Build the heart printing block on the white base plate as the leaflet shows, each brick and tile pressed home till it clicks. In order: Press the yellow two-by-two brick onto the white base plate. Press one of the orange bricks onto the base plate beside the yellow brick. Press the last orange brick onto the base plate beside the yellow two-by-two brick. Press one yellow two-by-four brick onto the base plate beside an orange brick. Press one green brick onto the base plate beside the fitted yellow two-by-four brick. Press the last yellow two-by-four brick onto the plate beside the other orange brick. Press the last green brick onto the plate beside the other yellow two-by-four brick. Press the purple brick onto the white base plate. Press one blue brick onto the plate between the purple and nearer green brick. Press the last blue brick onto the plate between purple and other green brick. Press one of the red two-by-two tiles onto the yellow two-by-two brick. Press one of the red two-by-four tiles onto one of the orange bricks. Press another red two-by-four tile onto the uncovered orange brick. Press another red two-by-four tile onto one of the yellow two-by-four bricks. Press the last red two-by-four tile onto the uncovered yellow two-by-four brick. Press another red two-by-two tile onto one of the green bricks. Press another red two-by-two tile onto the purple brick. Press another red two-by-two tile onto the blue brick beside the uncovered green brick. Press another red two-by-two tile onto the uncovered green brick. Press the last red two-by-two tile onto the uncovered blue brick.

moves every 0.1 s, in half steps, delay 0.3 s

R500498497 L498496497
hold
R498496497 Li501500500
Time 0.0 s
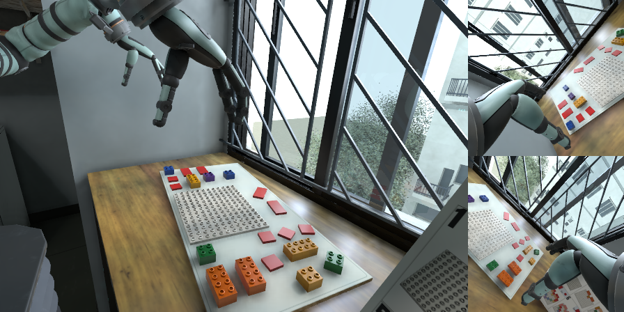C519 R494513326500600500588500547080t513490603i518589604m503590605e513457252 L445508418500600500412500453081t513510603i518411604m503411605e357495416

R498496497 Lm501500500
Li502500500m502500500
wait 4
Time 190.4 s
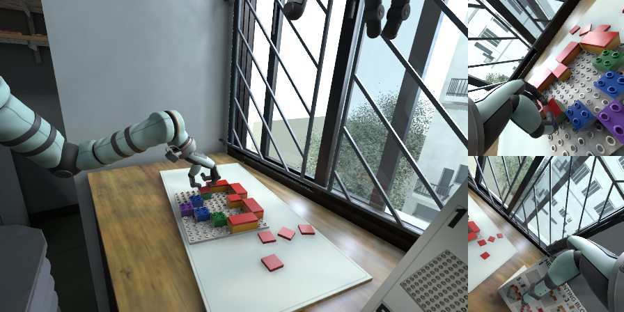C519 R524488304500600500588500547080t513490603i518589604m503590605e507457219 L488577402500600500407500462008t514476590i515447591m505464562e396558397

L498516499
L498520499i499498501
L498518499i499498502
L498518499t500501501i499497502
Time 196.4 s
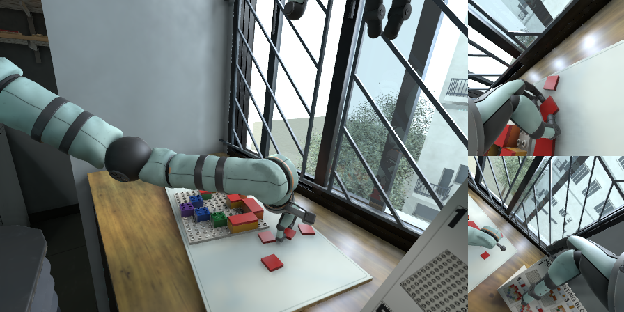C519 R524488303500600500588500547080t513490603i518589604m503590605e507457218 L539586366500600501445500417016t514481590i514441591m505463556e452543364

L498462501
L491446502500502500500
L464446508500512500500
L432454518500520500500e448542549
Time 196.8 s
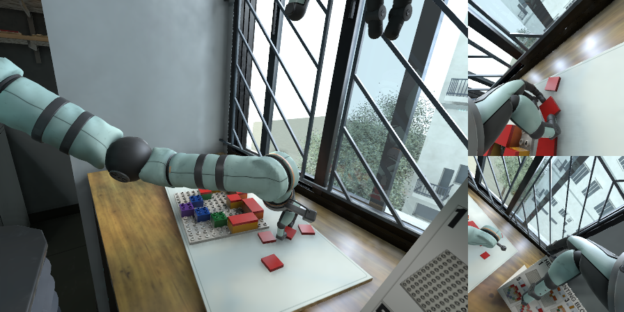C519 R525488303500600500588500547080t513490603i518589604m503590605e507457218 L539582366500600501445500417016t514481590i514441592m505463554e452542364

L409474525500526500500e429550565
L398492528499528502500e415550563
L394498527499528502500e409546554
L392498527499526502500e406536551
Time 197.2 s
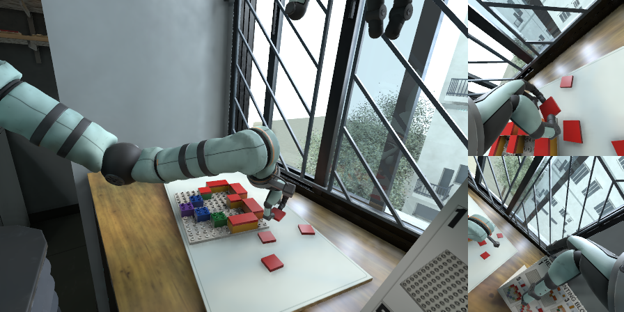C519 R524488303500600500588500547080t513490603i518589604m503590605e507457219 L527573369501600501434501425016t514481590i514441592m505463554e441551374

L392500527499526504500
L394500527499528504500
L401500525499526502500
L408500523499524502500
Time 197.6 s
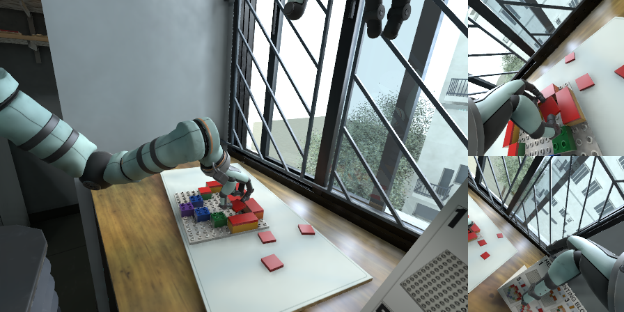C519 R524488303500600500588500547080t513490603i518589604m503590605e507457218 L506573375501600501421501438016t514481591i514441592m505463554e425558383

L423506519499520502500
L441514516499516502500
L464520508499512502500
L484522504
